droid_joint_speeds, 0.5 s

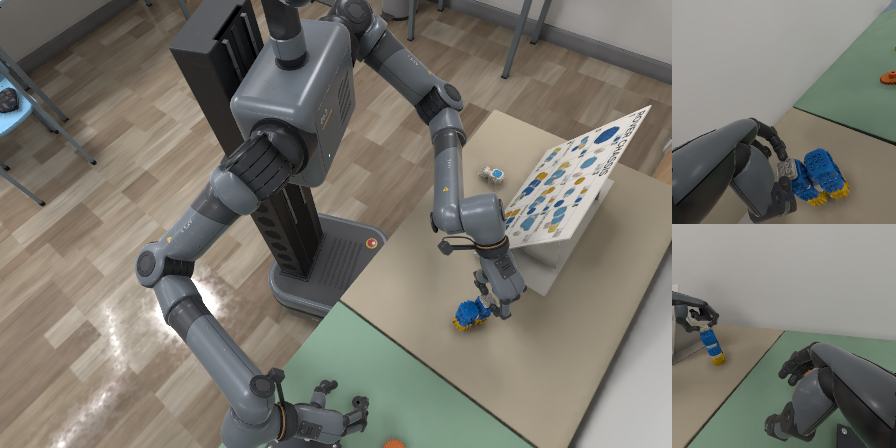R joints -47 43 46 112 108 -64 -6, 299 -521 111, 17 64 -75, 97 -26 0, 53, tips 17 12 124, 27 82 125, 6 82 125, -13 40 66. L joints 59 3 -63 81 31 -66 44, 538 -243 123, -2 -7 -100, -77 63 -3, 10, tips 16 -27 108, 25 -63 110, 6 -45 64, -14 -42 57. Torso joints 610. Base. Camera 404 -598 1003, -25 44 -86, 94 32 -11

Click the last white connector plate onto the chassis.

[0.00, 0.00, 0.00, 0.00, 0.00, 0.00, 0.00, 0.44, 0.000, 0.000, 0.000, 0.000, 0.000, 0.000, 0.000, 0.000, 0.000, 0.000, 0.000, 0.000, -0.02, 0.00, -0.02, -0.02, -0.01, 0.03, 0.00, 1.00, 0.000, 0.000, 0.000, 0.000, 0.000, 0.000, 0.000, 0.000, 0.000, 0.000, 0.000, 0.000, 0.000, 0.000, 0.000, 0.000]
